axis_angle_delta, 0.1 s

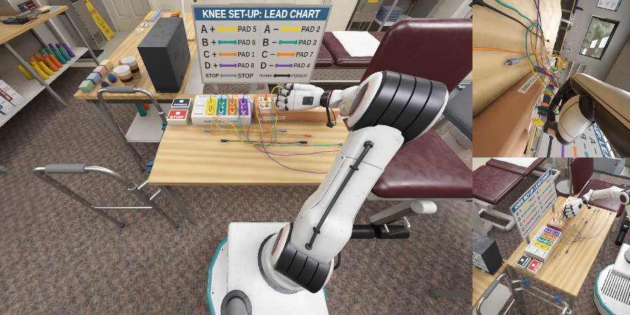R 734 -74 118, 87 29 -39, -30 95 5, 0, tips 24 54 154, 27 75 156, 9 61 104, -14 57 93, -30 56 84. Base. Head 0 54. Camera 14 156 625, 58 0 -81, 0 -100 0

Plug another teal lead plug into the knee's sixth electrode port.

position: 0.0 0.0 0.0; thumb: 0.0 0.5 -0.2; index: 0.0 -0.4 -0.1; middle: 0.0 0.0 -0.2; ring: 0.0 0.0 -0.3; little: 0.1 0.1 -0.3
